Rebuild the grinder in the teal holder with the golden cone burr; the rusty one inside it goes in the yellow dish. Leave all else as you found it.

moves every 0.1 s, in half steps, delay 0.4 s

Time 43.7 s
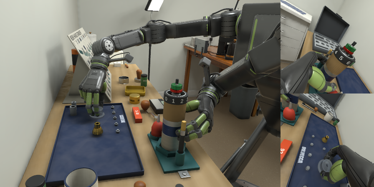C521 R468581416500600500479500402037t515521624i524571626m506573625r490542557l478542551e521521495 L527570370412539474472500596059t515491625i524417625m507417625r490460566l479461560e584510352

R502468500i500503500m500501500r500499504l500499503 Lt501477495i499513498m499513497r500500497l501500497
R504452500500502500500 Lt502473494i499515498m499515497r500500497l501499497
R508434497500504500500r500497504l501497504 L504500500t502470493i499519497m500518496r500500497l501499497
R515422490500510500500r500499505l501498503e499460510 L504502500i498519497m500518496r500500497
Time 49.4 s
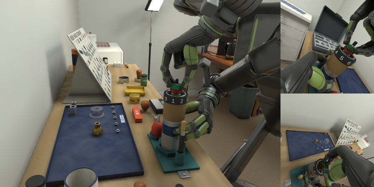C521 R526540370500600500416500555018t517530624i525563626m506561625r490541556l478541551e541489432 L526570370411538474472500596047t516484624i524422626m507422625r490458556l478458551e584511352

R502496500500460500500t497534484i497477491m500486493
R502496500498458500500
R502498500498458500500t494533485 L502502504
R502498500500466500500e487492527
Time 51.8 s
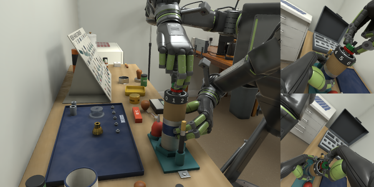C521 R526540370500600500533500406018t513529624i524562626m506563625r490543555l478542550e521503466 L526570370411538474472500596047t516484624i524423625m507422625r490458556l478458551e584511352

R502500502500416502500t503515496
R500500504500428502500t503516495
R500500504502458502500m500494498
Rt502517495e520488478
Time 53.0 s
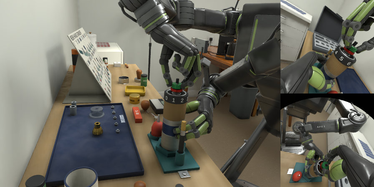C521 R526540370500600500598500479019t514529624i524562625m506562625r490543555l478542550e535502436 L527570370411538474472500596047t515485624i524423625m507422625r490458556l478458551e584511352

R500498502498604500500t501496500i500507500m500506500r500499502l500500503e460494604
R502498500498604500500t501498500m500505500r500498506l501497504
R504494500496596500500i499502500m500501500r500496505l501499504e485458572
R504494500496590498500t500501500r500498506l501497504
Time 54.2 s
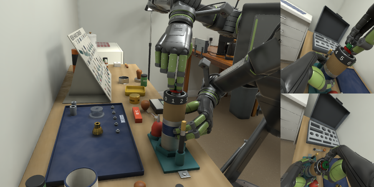C521 R526540370500600500453500412032t515524624i523570625m506570625r490540566l479539559e523488467 L526570370411538474472500596047t515485624i524423625m507422625r490458556l478458551e584511352

R502498500500608500500
R502498502500608500500e551500409
R502498502500608500500
R502498502500608498500
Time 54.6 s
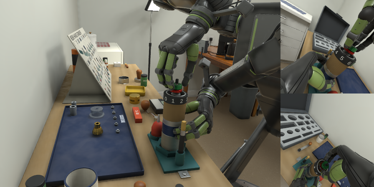C521 R526540370500600499405500468032t515524624i523570625m506570625r490540566l479539560e529485452 L526570370411538474472500596047t515485624i524423625m507422625r490458556l478458551e584511352

R502500502500594498500
R502500504502554500500
hold
Lt500469492m500516497
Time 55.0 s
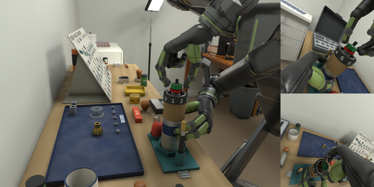C521 R526540369500600499416501554032t515524624i523570625m506570625r490540566l479539560e540487434 L526570370411538474472500596047t516485624i524423625m507422625r490458556l478458551e584511352

hold
Rt500505500i500495500m500495500
hold
Rt500504500i500494500m500495500
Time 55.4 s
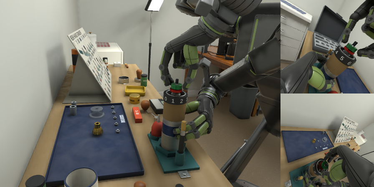C521 R526540370500600500425500566032t515524624i523570625m506570625r490540566l479539560e543490429 L526570370411538474472500596047t516484624i524423625m507422625r490458556l478458551e584511352

Rt500504500i500496500m500496500
Rt500505499i500498499m500499499r500500499l500500499
R502498502t501510497i499496498m500497498r500500497l500500498
Rt501514496i499494498m500495498l501500497
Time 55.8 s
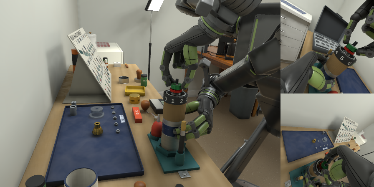C521 R526540370500600500425500566022t515528625i524565626m506564625r490540566l479539560e543490429 L526570370411538474472500596047t516485624i525423625m508422626r490458556l478458551e584511352

Ri499493498r500500497
R500496502498486500500i499492498m500494498r500500497l501501497e493490511
R500496502498446500500t501510497i499493498m500495498r500500497
R500496502500410500500r500500497l500500498
R502496502500394500500r500500497l500500498e449476579
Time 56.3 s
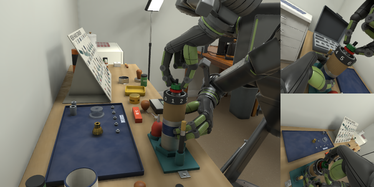C521 R526540370500600500425500566020t515530624i524565625m506564625r490540563l479539557e543490429 L526570370411539474472500596047t516485624i525423625m508422626r490458556l478458551e584511352

R502496502500390500500l500500498
R502498502500390500500i499494499r500501498l500501498
R504498502500392500500e456508587
R504498502500392500500
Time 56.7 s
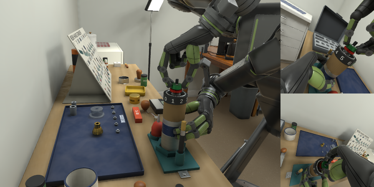C521 R526540370500600500401500515020t515529624i524564625m507564625r491540559l479539554e535485441 L526570370411539474472500596047t516484624i525423625m508422626r490458556l478458551e584511352

R504498502500392500500r499501499l500501499
R504498502500400500500e478524558
R504498500500408500500t501511497i499493498r499501499l500501499
R502498500500414502500r500501499
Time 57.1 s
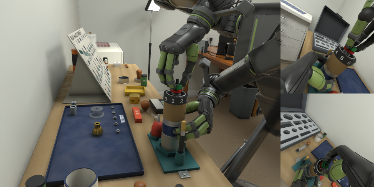C521 R526540370500600500428500431020t515530624i523565626m507564624r491541558l479540552e526486460 L527570370412539474472500596047t516484624i525423625m508422626r490458556l478458551e584511352

R502500500500414500500m499496499
R502500502500414500500t501512497r500501499e495538490
R502500502500414502500
R504500502502416502500t501513497i499493498m500495499
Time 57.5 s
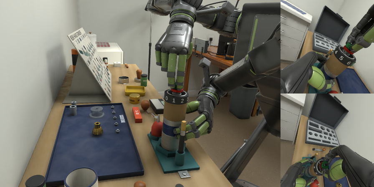C521 R526540370500600500487500401020t515529624i523564625m506563624r490542556l478542551e521493470 L527570370412539474472500596047t516484624i525423625m508422626r490458556l478458551e584511352

R504500502502410500500t501516495i499491497m500494497
R502500502502398500500t501514496i499492498m500495498e528518413
R502500502500398500500t502516496i499491498m500494498
R502500502500410502500t502516495 Lt501469492i497518496m498517495
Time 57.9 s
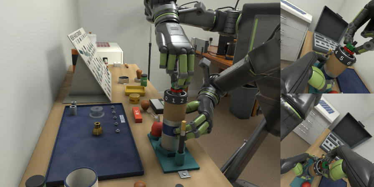C521 R526540370500600500540500409019t515530624i523564625m506563625r490543556l478542551e521501465 L527570370412539474472500596047t516484624i525423625m508422626r490458556l478458551e584511352

R502500504502420502500i499491497
R502500504502444502500e553480423
R502500504500474502500
hold
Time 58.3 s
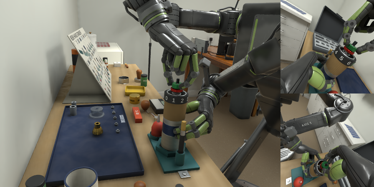C521 R526540370501600499590499457019t515530624i524564626m506563625r490543556l478542551e529503445 L527570370412538474472500596047t516484624i524423625m508422626r490458556l478458551e584511352

hold
R500500504502502502500t502515495i499493498
R500500502502510502500t501507498i499496499m500497499
R500500502500524502500t500499500i500501500m500501500
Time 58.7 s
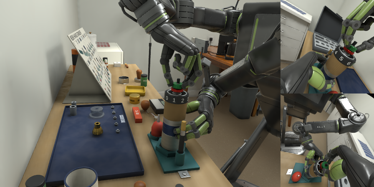C521 R526540370501600499598499482019t515530624i524563625m506563625r490543556l478542551e535501436 L527570370411538474472500596047t516485624i524423625m507422625r490458556l478458551e584510353

R498500504500550502500t500498500i500503500m500503500
R500500504500576500500t501497500i500505500m500505500e447508596
R500498504498594500500t501497500m500504500
R502496504498602500500i500503500
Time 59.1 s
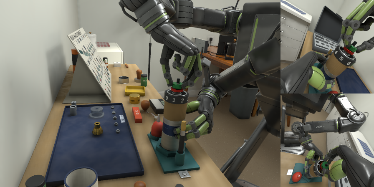C521 R526540370500600500597500474021t514528624i524564625m506563625r490543556l478542551e533501439 L527570370411538474472500596047t516485624i524423625m507422625r490458556l478458551e584510353

R502494500498602500500m500502500r500499502l500499501e476468589
R502496500496594500500i500501500r500498506l501498505e488448567
R502496500496588500500r500498506l500499504
R504496500498584500500r500497504l500499503e510434523
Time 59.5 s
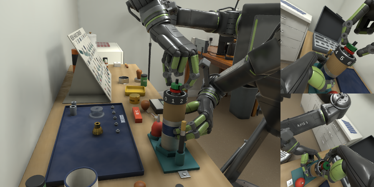C521 R526540370500600501562501422029t514524624i524569625m506568625r490543556l478542551e523502459 L526570370412538474472500596047t516485624i524423625m507422625r490458556l478458551e584511352

R504498500498580500500r500499503l500500502
R502496498498580500500
R502496498498582498500r500500502l501500502
R502498500500584498500r500500502
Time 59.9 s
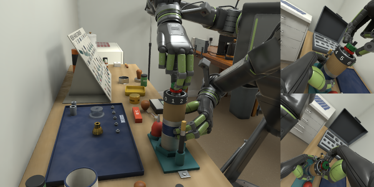C521 R526540370500600500500500400031t514524624i524569625m506570625r490540562l478540555e522489470 L526570370412538474472500596047t516485624i524423625m507422625r490458556l478458551e584511352

R502498500500592498500l500500502
R502496498498602500500r500501501
R500496498498606500500
R502498500500608500500e549488409
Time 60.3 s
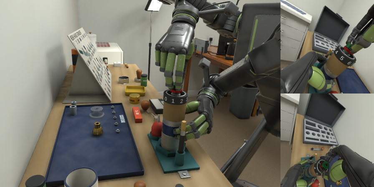C521 R526540370500600500444500417031t514524624i524569625m506570625r490539565l479540558e527478465 L526570370412538474472500596047t516485624i524423625m507422625r490458556l478458551e584511352

R502498502500608500500l501499501
R502496500500608500500e538538412
R502498500498608498500e520580418
R502502504500606498500e523592423
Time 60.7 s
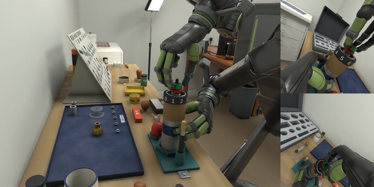C521 R526540370500600500401500489031t514524624i524569625m506570625r490540566l478540559e536473449 L526570370412538474472500596047t516485624i524423625m507422625r490458556l478458551e584511352

R503504506502572498500
R504502504502530498500 Lt499468492i498517497m500516496
R502498504
hold
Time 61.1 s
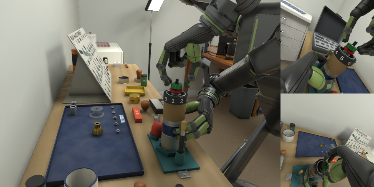C521 R526539369499600499417500556031t514524624i524569625m506570625r490540566l479539560e542485432 L526570370412538474472500596047t516485624i524423625m507422625r490458556l478458551e584511353

hold
hold
Rt501504500i500496500m501496500
hold
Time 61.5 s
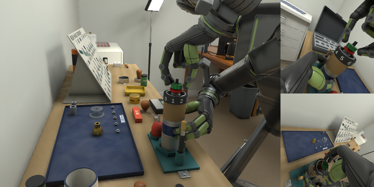C521 R526540370500600500425500566031t514524624i524569625m506570625r490540566l479539560e544488429 L526570370411538474472500596047t516485624i524423625m507422625r490458556l478458551e584511352

Rt500504500i500496500
Rt500504500i500496500m500496500
Ri499500500
Ri500499499m499500500
Rt501508498i499496499m500498499r500500498l500500498
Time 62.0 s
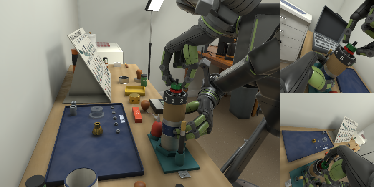C521 R526540370500600500425500566022t515528624i524565626m506564625r490540566l479539560e544488429 L526570370411538474472500596047t516485624i524423625m507422625r490458556l478458551e584511352

Rt501511497i499494499m500496498r500500497
R500498502498482500500r500500497l501500497
R500498502500440500500t501511497i499493498m500495498r500500497
R500498502500406500500r500500497l501501497
R500496502500394500500m500495499r500500497
R502496502500392500500r500500497l500500498
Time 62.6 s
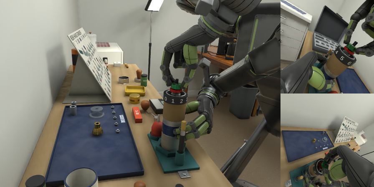C521 R526540369500600500422500562020t515530624i523565625m506564625r490540563l479539557e543488430 L526570370411538474472500596047t516485624i524423625m507422625r490458556l478458551e584511352

R502498502500390502500t500511497r500501497l500500498e450500589
R504498502500390500500
R504498502500392500500
R502498502500394500500r499501498l500501499e467530578
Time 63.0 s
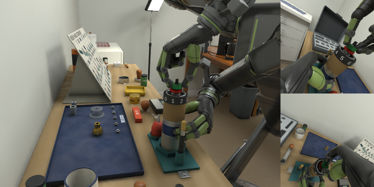C521 R526540370500600500402500482020t515530624i523565625m506564625r490540559l479539554e532485446 L526570370411538474472500596047t516485624i524423625m507422625r490458556l478458551e584511352

R504498502500402500500e480520558
R504500502500410500500m500495498l500501499
R502500502500414500500r500502499l500501499
R502500502500414500500
